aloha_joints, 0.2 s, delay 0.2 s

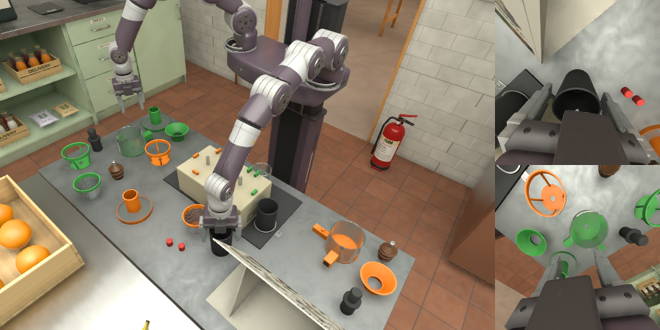R joints 27 47 23 78 0 32 -92, 460 -397 194, -1 0 -100, 90 -43 -1, 62. L joints 4 84 8 47 0 40 41, 579 229 70, 0 1 -100, 71 -70 0, 94. Torso joints 860. Base. Camera 964 642 903, -56 -47 -68, -67 74 4
[0.076, 1.466, 0.147, 0.824, -0.007, 0.700, 0.724, 1.00, 0.479, 0.825, 0.405, 1.358, -0.007, 0.560, -1.602, 0.66, 0.860, 0.000, 0.000, 0.000]

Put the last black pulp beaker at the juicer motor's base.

[0.077, 1.475, 0.144, 0.816, -0.008, 0.701, 0.724, 0.57, 0.479, 0.826, 0.404, 1.357, -0.007, 0.561, -1.602, 0.66, 0.860, 0.000, 0.000, 0.000]
